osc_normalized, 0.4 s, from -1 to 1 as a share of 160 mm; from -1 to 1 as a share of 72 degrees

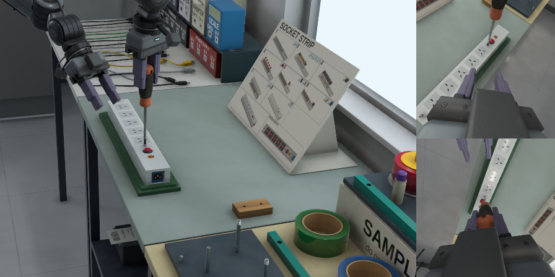R 202 -144 227, 1 9 -100, 98 21 3, 32. L 178 -9 131, 12 -70 -71, -99 -17 0, 46. Base. Camera -618 -1310 786, 59 67 -44, 77 -64 5

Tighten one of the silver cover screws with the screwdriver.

[0.000, 0.000, 0.006, -0.002, 0.002, -0.674, 1.00, 0.000, 0.000, 0.000, 0.000, 0.000, 0.000, 0.03, 0.000, 0.000, 0.000]
